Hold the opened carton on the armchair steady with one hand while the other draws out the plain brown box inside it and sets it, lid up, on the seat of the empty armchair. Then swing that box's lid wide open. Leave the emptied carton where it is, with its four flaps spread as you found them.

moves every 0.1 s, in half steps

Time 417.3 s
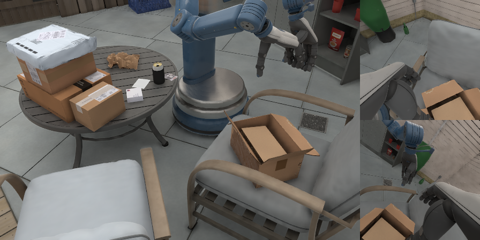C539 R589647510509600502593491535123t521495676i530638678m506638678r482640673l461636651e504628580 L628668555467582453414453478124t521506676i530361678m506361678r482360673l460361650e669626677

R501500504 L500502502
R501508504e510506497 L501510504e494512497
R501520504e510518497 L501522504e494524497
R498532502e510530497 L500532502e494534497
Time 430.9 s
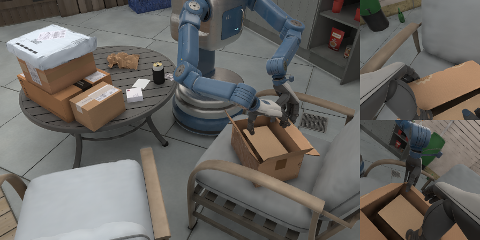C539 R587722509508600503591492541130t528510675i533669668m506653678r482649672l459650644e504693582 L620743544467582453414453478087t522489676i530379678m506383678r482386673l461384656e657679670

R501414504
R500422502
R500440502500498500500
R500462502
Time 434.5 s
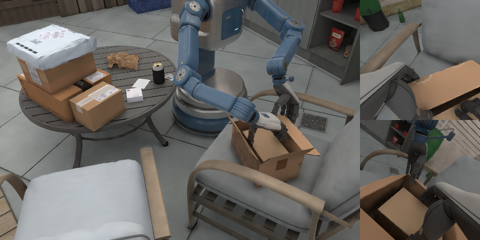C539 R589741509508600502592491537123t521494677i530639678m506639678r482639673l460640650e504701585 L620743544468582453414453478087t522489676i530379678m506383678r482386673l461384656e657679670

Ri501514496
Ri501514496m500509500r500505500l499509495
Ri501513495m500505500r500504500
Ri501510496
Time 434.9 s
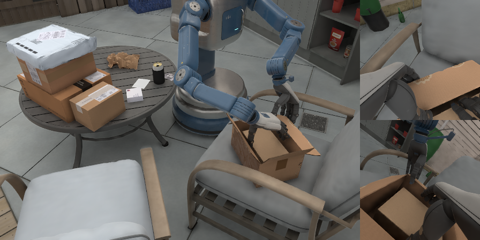C539 R589741509508600502592491537137t521494677i531658672m506651678r482647673l459651644e504701585 L620743544468582453414453478087t522489676i530379678m506383678r482386673l461384656e657679670

Ri501508497
hold
Ri500503499
Ri500504498
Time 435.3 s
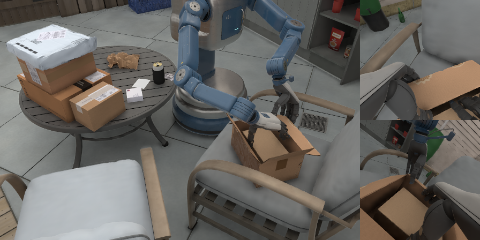C539 R589741509508600502592491537137t521494677i532664670m506652677r482648673l459651644e504701585 L620743544468582453414453478087t522489676i530379678m506383678r482386673l461384656e657679670

Ri500504498
hold
hold
R500500500i500501499
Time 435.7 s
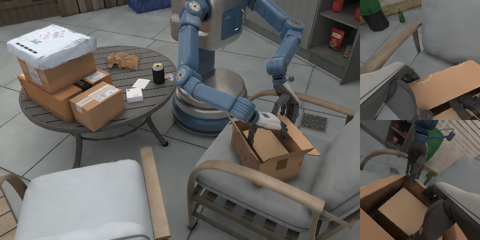C539 R589741509508600502592491537137t521494677i532668668m506652677r482648673l459651644e504701585 L620743544468582453414453478087t522489676i530379678m506383678r482386673l461384656e657679670

R500502500
R502508502i500501500
R504514501i500498501
R504520501500498500500i500498501
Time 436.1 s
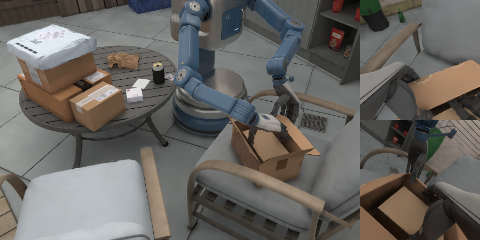C539 R589744509509600503592491537137t521494677i532667669m506652677r482648673l459651644e504701585 L620743544468582453414453478087t522489676i530379678m506383678r482386673l461384656e657679670

R504524501i500501499
R502526500i500501500
R500526502i500500501
R500526502i500499501
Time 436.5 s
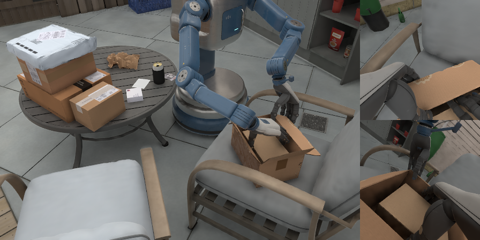C539 R590749508509600503592490538137t521494677i532665670m506653677r482649672l459651644e506702586 L620743544468582453414453478087t522489676i530379678m506383678r482386673l461384656e657679670

R500528502i500505497m500497501
R498524502m500495502r500497501
R498514502i499505497m500495502r500496501
R498508502i499506497m500494502r501494502
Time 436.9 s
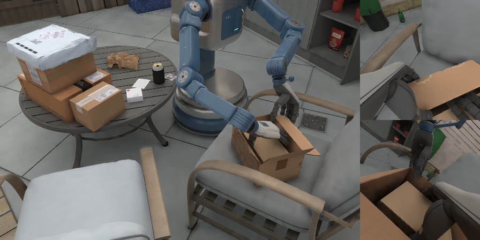C539 R590753508510599503592490538137t521494677i532665670m506652678r482650672l459651644e506704586 L620743544468582453414453478087t522489676i530379678m506383678r482386673l461384656e657679670

Rm501494502r501492502
Rm501494501r501491502
Rr501491502
Rt501508500i500507496m500498500r500496501
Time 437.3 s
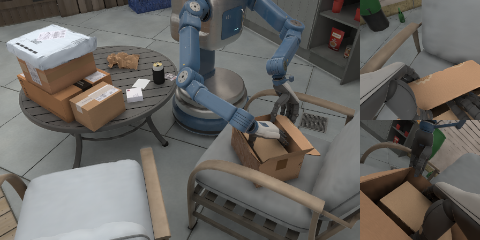C539 R590753508511599503592489539137t521495677i532666669m506649678r483646673l459651644e507704586 L620743544468582453414453478087t522489676i530379678m506383678r482386673l461384656e657679670

Rt503519502i500508496m500501500r499500500
Rt504527503i500509495m500502499r500502500
Ri500509495m499502499
Ri500505496r500497501
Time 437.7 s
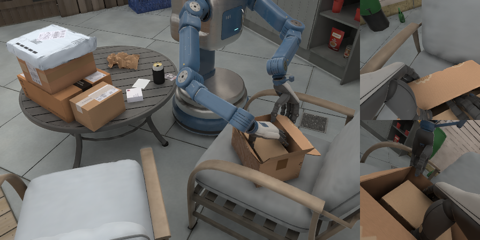C539 R589753508509600502592491539137t523504679i532671666m506656676r482653671l459651644e506704586 L620743544468582453414453478086t522488676i530378677m506383678r482386673l461384656e657679670

R503504506i501505497m499494501r500491503
Rm499489502r500486503
Rm500486503
hold
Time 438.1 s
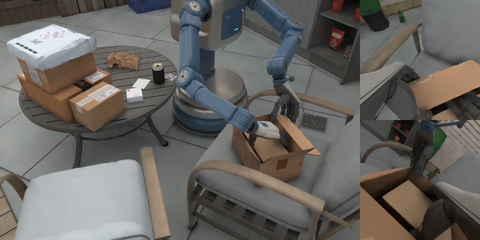C539 R589753508509600502592491539137t524504679i532670667m505655677r481652672l459651644e506704586 L620743544468582453415453478086t522488676i530378678m506383678r482386673l461384656e658679670

R502504504
hold
hold
R501502506
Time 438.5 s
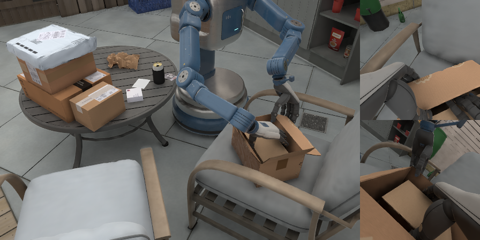C539 R589753508509600503592491539137t524504679i532670667m505655677r481651672l459651644e507704586 L620743544468582453415453478086t522488676i530378677m506383678r482386673l461384656e657679670

R500498504
R500492504
R499486504
R495480505500500500500
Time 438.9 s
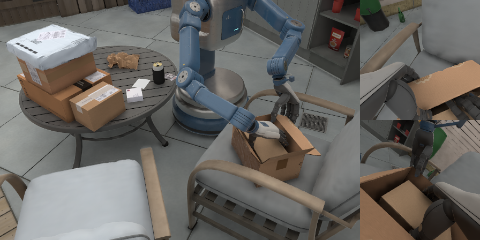C539 R589753508508600503592491539137t527503679i532671666m504653678r481649672l459651644e506704586 L620743544467582453415453478086t522488676i529378678m506383678r482386673l461384656e658679670

R491476505500498500500i500499501m501498500r501498501
R492476503i500496502m503497500r502498501
R494480503500498500500i499494503m504495500r503496501
Ri500498501m504490502r503491502
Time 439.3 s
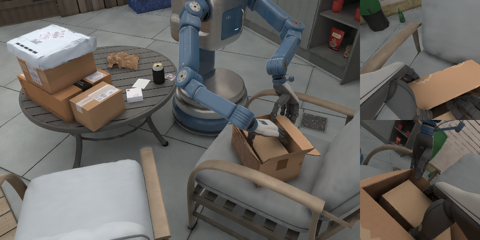C539 R587750509508600503591492540136t528505679i532668668m507656677r483652672l459651644e505703586 L620743544467582453415453478086t522488676i529378678m506383678r482386673l461384656e657679670

R498486502i500501500m503486502r503487503
Rm501486502r501486503
hold
hold
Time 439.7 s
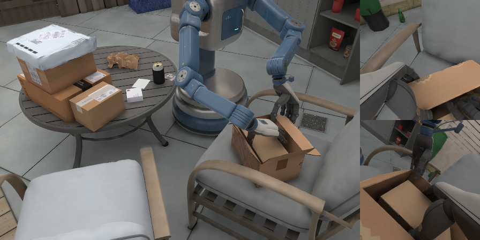C539 R587750508508600503591492540137t528503679i532669668m507653677r484649672l459651644e505702586 L620743544468582453414453478086t522488676i529378678m506383678r482386673l461384656e657679670

hold
R499488504
R497480504500498498500
R494464503
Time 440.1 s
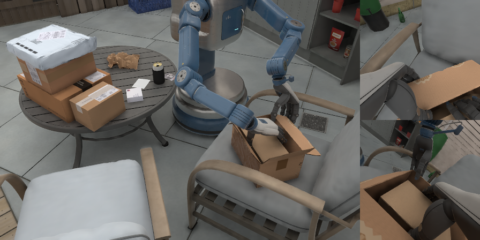C539 R587748509508600503591491541137t528502679i532669668m507653678r484649672l459651644e505702586 L620743544468582453414453478086t522488676i529378678m506383678r482386673l461384656e657679670

R494450501500496500500
R494434503e502470488
R497422504 Lt499492500i500510500
R496414502
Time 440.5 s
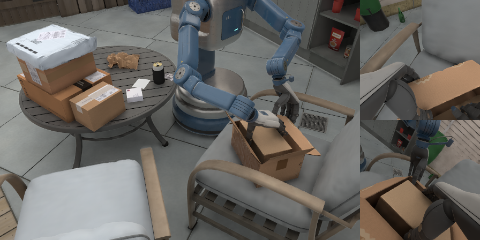C539 R586738509508600503590492542137t528502679i532669668m507653678r484649672l459651644e503698584 L620743544468582453414453478086t522488676i530378678m506383678r482386673l461384656e657679670

R500410502
R500412502
R500412502
R500412502
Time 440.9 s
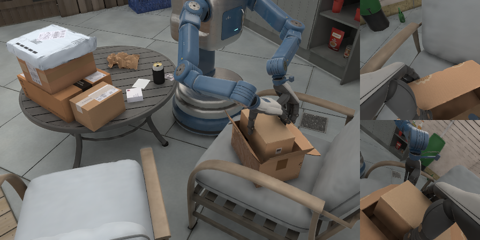C539 R586719509508600503590492542137t528502679i532669668m507653678r483649672l459651644e504691581 L620743544468582453415453478087t522489676i530379677m506383678r482386673l461384656e657679670

R500418504
R501432504
R498448502
R500470502
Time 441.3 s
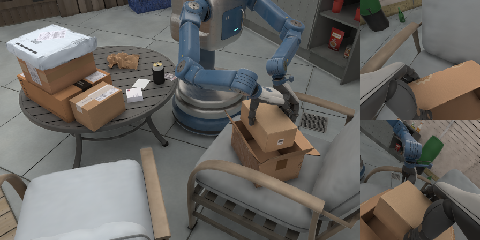C539 R586708509508600503590492542137t528502679i532669668m507653678r483649672l459651644e506686579 L620743544468582453415453478087t522489676i530379677m506383678r482386673l461384656e657679670

R500484502
hold
hold
R499482504 Lt500492500i500506500
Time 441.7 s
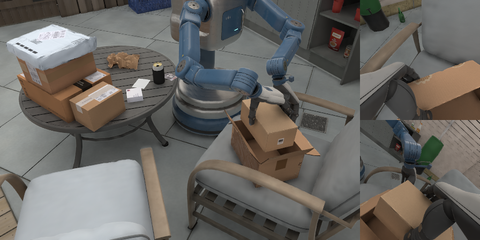C539 R586707509508600503590492542137t528502679i532669668m507653678r483649672l459651644e506685579 L620743544468582453414453478087t521489676i530379678m506383678r482386673l461384656e657679670

R499468504 Lt500497500i500502500
R494448503500502498500 Lt500501500i500499500
R490432501500504498500 Lm500499500r500499500l500499500
R478420499500508498500e493464493 Lm500498500r500498500l500498500
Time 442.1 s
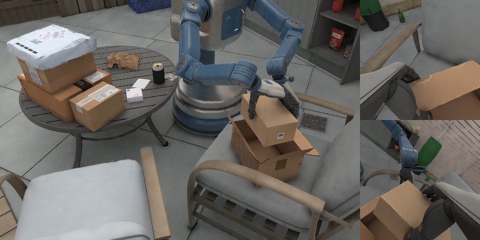C539 R584697508509600503591491540137t528502679i532669668m507653678r483649672l459651644e506682578 L620743544468582453414453478090t521492676i530378677m506383678r482385673l461383656e657679670

R465416496500514500500e479462495 Lt500501500i500499500l500498500
R445426493500520500500 Lt500502500i500497500m500496500r500496500l500497500
R433440492500526500500 Lt500506500i500493500m500491500r500491500l500493500
R418460490500532500500 Lt500508500i500492500m500489500r500485500l501490499
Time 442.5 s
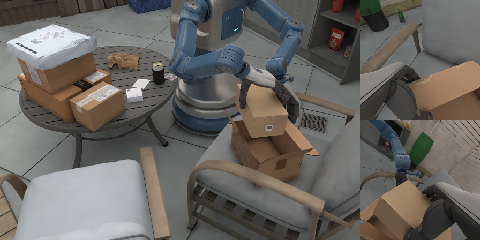C539 R575685507508600502596492528137t528502679i532669668m507653678r483649672l459651644e497677578 L620743544468582453414453478097t521494676i530374678m506378678r482380673l460378656e657679670

R410474489500536498500 Lt500509500i500491500m500488500r500485500l501489497
R404486488500538498500 L503488506t500509500i500491500m500489500r500487500l500488495
R402490486500538500500 L505480511m500492500r500492500l499490496
R402492486502538500500 L513466521t500502501l499492497
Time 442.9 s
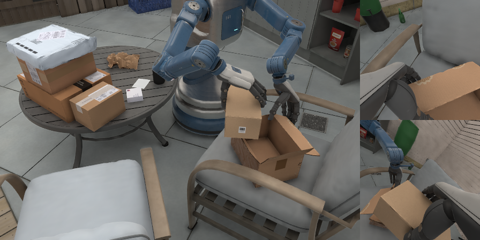C539 R553683503508600499600492498137t528502679i532669668m507653678r483649672l459651644e478679583 L621741545468582453414454478122t521506676i530362678m506362678r482362673l461364651e659678670

R404494488500538500500 L518456528e530480510
R404494488500538500500 L525440535t500499500e542456513
R404494488500538500500 L527432539e546442514
R402494486500538500500 L529432539
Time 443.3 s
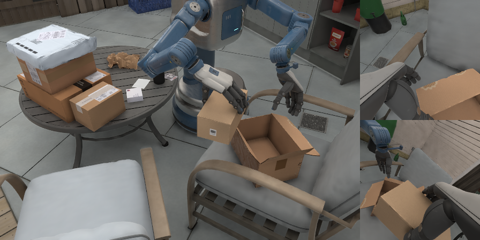C539 R535683500508600497596492474137t528502679i532669668m507653678r483649672l459651644e459679591 L625731551468582452414453478122t521505677i530362678m506362678r482361673l461362651e668670674

R402496488500536500500 L524442533
R408496487500534500500 L517456526
R414498489500534500500e427466545 L510468519
R431500493498528500500e437460540 L507480511
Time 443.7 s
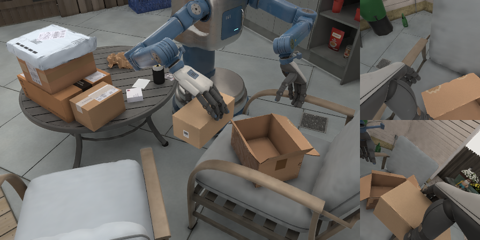C539 R516684497507600496586492450137t528502679i532669668m507653678r483649672l459651644e442673600 L628722556468582452414454478122t521505676i530362678m506362678r482361673l461362651e675666677

R451496496498518500500e455462530 L503488506
R468496498498512500500
R470498500500512500500
R468496500500512500500 L500498502
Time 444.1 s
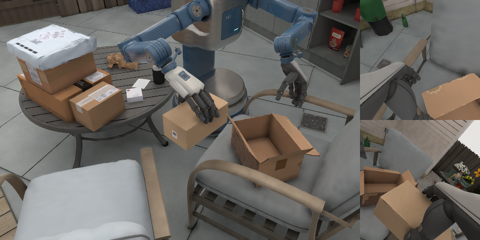C539 R507685495506600495579492439137t528502679i532669668m507653678r483649672l459651644e434665606 L629721557468582453414453478122t521505676i530362678m506362678r482361673l461362651e675666678

R466494500500512500500e484484514
R468496502498512500500e489500509
R468498500498512500500e493518509
R466500500498514500500e499538506
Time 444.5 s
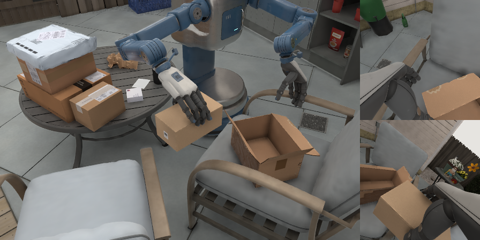C539 R501686494506600494573491432137t528502679i532669668m507653678r483649672l459651644e430664609 L629721557468582453414453478122t521505676i530362678m506362678r482361673l461362651e675666678

R464498501500514500500e502540504
R464494501500514500500e502532504
R466494500500514500500e499520506
R449496496498520502500
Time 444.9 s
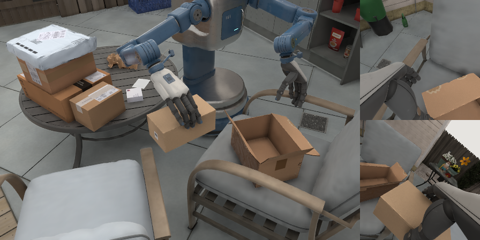C539 R494687493506600493566491426137t528502679i532669668m507653678r483649672l459651644e431672610 L629721557468582453414453478122t521505676i530362678m506362678r482361673l461362651e675666678

R425500493498528502500
R408504489500536502500
R404506488500538502500
R406504488500538502500
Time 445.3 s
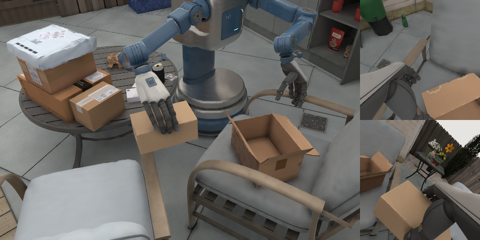C539 R474689490505600492544491410137t528502679i532669668m507653678r483649672l459651644e430682613 L629721557468582453414453478122t521505676i530362678m506362678r482361673l461362651e675666678

R406502488501538504500
R406502488501538504500
R405502486499538504500
R403502486499538504500
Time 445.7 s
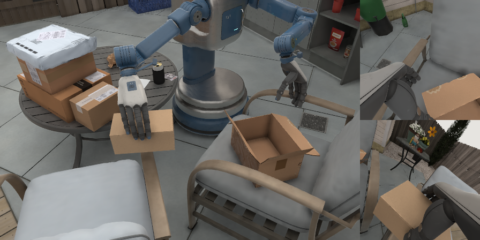C539 R454692486502600492517492402137t528502679i532669668m507653678r483649672l459651644e430686616 L629721557468582453414453478122t521505676i530362678m506362678r482361673l461362651e675666678

R405504486499538504500
R405502486498538502500e494492503
R405504486498538502500e492484501
R405508486499538504500
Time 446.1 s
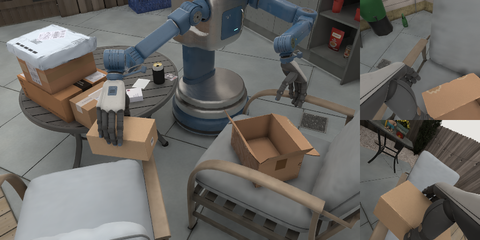C539 R433695483500600492490492401137t528502679i532669668m507653678r483649672l459651644e428686617 L629721557468582453414453478122t521505676i530362678m506362678r482361673l461362651e675666678

R405516486501538504500
R407526485501538504500
R407532485499538504500
R414544487497536504500
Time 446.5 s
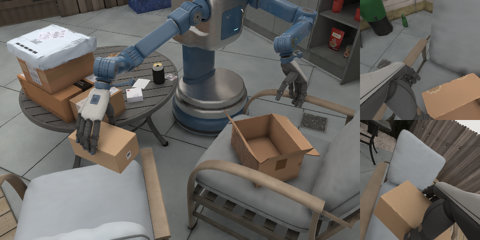C539 R414703480498600494463493407137t528502679i532669668m507653678r483649672l459651644e428684616 L629721557468582453414453478122t521505676i530362678m506362678r482361673l461362651e675666678

R424556489497532504500
R438570492499526504500
R449580492499520504500e506508497
R463588495498516502500e508516499
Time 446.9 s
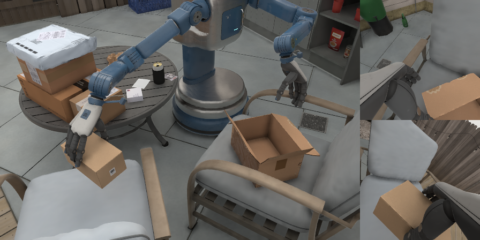C539 R401720477496600494447493415137t528502679i532669668m507653678r483649672l459651644e429685616 L629721557468582453414453478122t521505676i530362678m506362678r482361673l461362651e675666678

R474592499496510502500e508528501
R486592500496506502500
R492588501499504504500
R498576500
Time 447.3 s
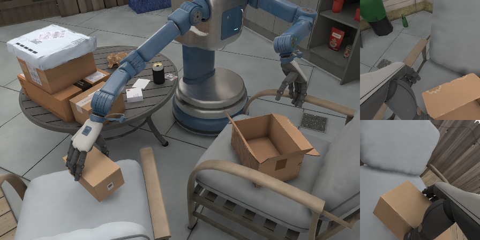C539 R397738477495600494444493418137t528502679i532669668m507653678r483649672l459651644e431692617 L629721557468582453414454478122t521505676i530362678m506362678r482361673l461362651e675666678

R500562502498502502500
R502548502
R502538504
R502526502
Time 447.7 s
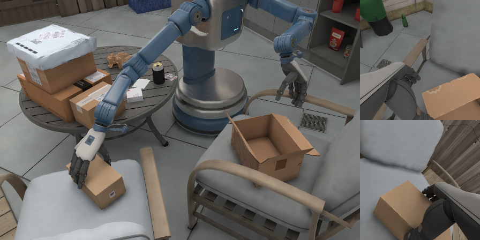C539 R397752477495600494443492418137t528502679i532669668m507653678r483649672l459651644e433697617 L629721557468582453414453478122t521505676i530362678m506362678r482361673l461362651e675666678

R502514502
R502508504
R501510506
R501510504
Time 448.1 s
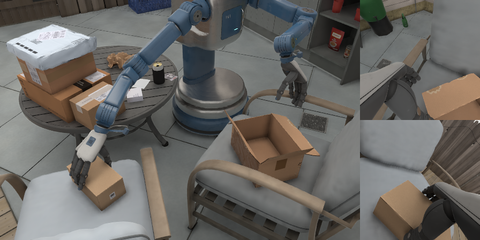C539 R397753477493600493443490418137t528501679i532669668m507652677r483648672l459651644e434698617 L629721557468582453414453478122t521505676i530362678m506362678r482361673l461362651e675666678

hold
hold
hold
hold
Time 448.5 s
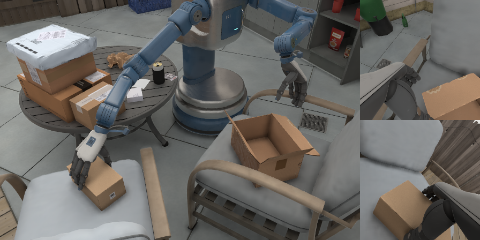C539 R397753476493599493443490418137t528501678i532669668m507651677r483648673l459651644e434698617 L629721557468582453414453478122t521505676i530362678m506362678r482361673l461362651e675666677

hold
L498498500
hold
hold
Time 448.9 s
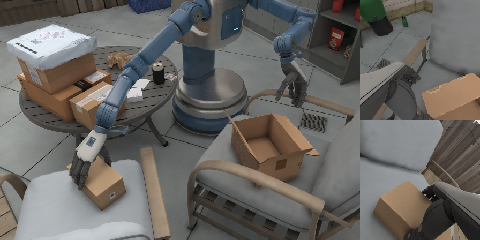C539 R397753476493600493443490418137t528501678i532669668m507651677r483647673l459651644e434698617 L629721557468582453414453478122t521505676i530362678m506362678r482361673l461362651e675666677

hold
R501512504t498514501m499500500r499500500
Rt500503500m499500500r499500500
Rt500499500m500499500r501500500
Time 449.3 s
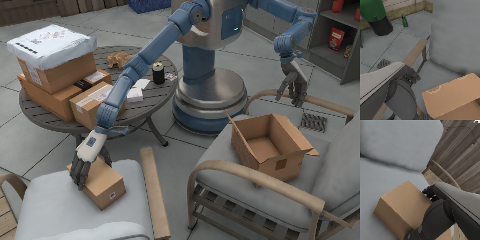C539 R397754476493600493443491418137t528500678i532669668m506653677r482649672l459651644e434698617 L629721557468582453414453478122t521505676i530362678m506362678r482361673l461362651e675666677

Ri500501499r501500500
L500496502
Rt500500501i500502499r500501500
Rt500498501i500503499
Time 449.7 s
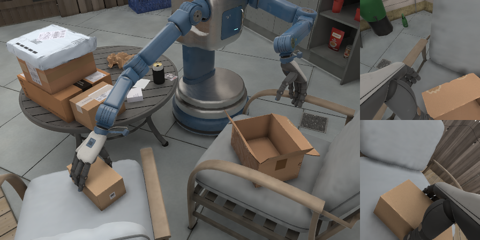C539 R397755476494600494443491418137t528497678i532671666m506652677r483649672l459651644e434698616 L629721556468582453414453478122t521505676i530362678m506362678r482361673l461362651e675666677

Rt501498500i500502499m501499501
Rt501500500
Rm501498501
Rt500504501i500501499m500497501
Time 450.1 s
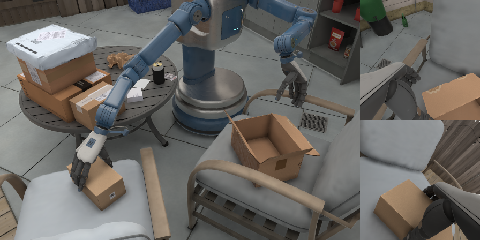C539 R397755476494600494443491418137t528493678i532672666m507653677r483650672l459651644e434698617 L629721556468582453414453478122t521505676i530362678m506362678r482361673l461362651e675666677

hold
Rt500504500m500497500
Rt500505501
Rt500506501i500503498
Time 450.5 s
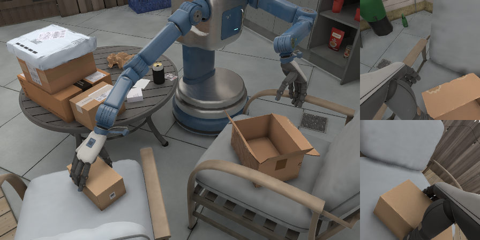C539 R397755476494600493443491418137t528496678i532671667m507652677r483650672l459651644e434698617 L629721556468582453414453478122t521505676i530362678m506362678r482361673l461362651e675666677

Rt500505501
Rt500506501
Rt500506501i501503498
Rt500506501m500497501
